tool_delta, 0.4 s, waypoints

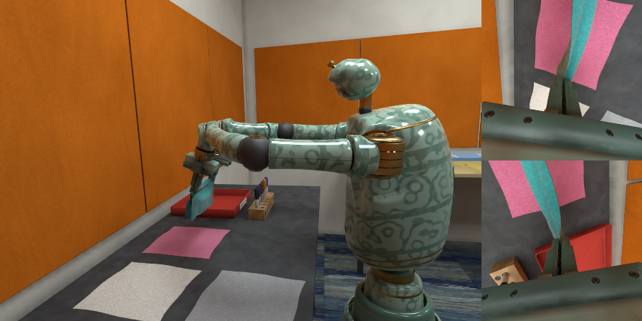R -131 282 1263, -33 94 10, -91 -34 24, 2. L -177 282 1080, -33 94 10, 90 35 -25, 2. Base. Camera 493, -1 17 99, 100 5 0

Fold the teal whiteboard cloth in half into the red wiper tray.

R499501500500500500499 L501500500500500500498 B528420498
